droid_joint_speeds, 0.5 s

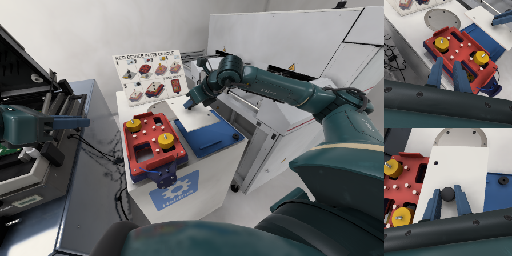R joints 79 67 -66 122 -111 67 37, 508 -231 174, 66 24 -71, 34 -94 0, 25. L joints 97 62 -82 125 -95 45 20, 468 101 228, 53 -64 -55, -77 -64 1, 20. Torso joints 380. Base. Head -27 40. Camera 105 -38 427, 68 -34 -65, -45 -89 0

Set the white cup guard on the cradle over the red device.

[0.11, -0.74, -0.13, -0.06, -0.36, 0.37, 0.56, 1.00, 0.00, 0.00, 0.00, 0.00, -0.01, 0.00, 0.00, 0.82, 0.002, 0.000, 0.000, 0.000, 0.00, 0.00]
